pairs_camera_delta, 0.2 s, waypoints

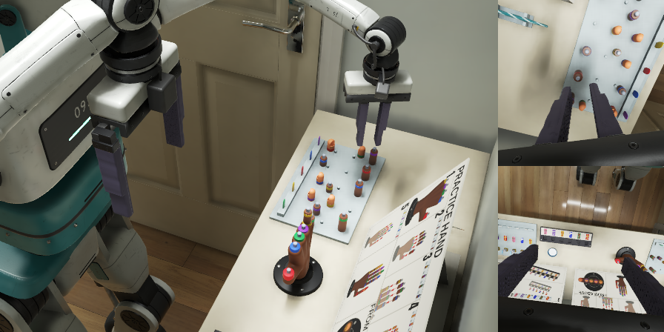R -130 5 873, 1 71 70, 40 -65 65, 128. L 259 -59 1431, 0 72 70, -100 3 -2, 27. Base. Camera 1094, -1 -71 -70

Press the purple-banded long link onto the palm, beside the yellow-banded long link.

R: position x=+0 y=+0 z=+0 | L: position x=+21 y=-9 z=+39 rotation rx=+0.2 ry=-2.0 rz=-2.5
